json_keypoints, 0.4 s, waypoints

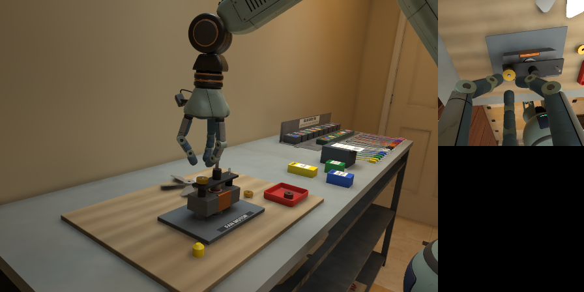R 470 189 164, -1 0 -100, -59 -81 0, 22, tips 0 -23 148, 14 8 145, -17 6 147. Base. Camera 43 697 353, 59 -77 -24, -78 -62 7
{"arm": {"points": [471.0, 188.3, 284.2, 482.6, 205.8, 164.2, 457.8, 171.8, 164.2], "thumb": [0.0, -22.5, 147.6], "index": [14.1, 8.4, 145.5], "middle": [-17.2, 6.0, 146.5]}, "base": [0.0, 0.0, 0.000]}

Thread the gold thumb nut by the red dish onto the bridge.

{"arm": {"points": [474.1, 136.8, 312.0, 466.9, 164.5, 192.2, 478.0, 109.4, 191.9], "thumb": [0.0, -26.2, 146.9], "index": [22.0, 12.3, 146.2], "middle": [-22.2, 13.0, 146.5]}, "base": [-0.1, -0.1, 0.000]}
